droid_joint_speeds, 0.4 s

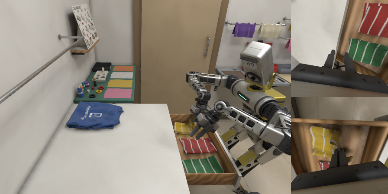R joints 88 35 -93 125 75 -89 172, 364 -92 741, 19 -2 -98, -97 -15 -19, 4. L joints 105 55 -91 111 80 -78 -40, 508 216 882, 50 -7 -86, -86 11 -50, 29. Torso joints 218. Base. Camera 900 928 1526, -15 -87 -48, -99 16 2

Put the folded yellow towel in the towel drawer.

[-0.05, 0.00, -0.08, 0.06, -0.02, 0.06, -0.02, 0.98, 0.01, 0.00, 0.00, 0.00, 0.01, -0.01, 0.00, 0.73, -0.004, 0.000, 0.000, 0.000]
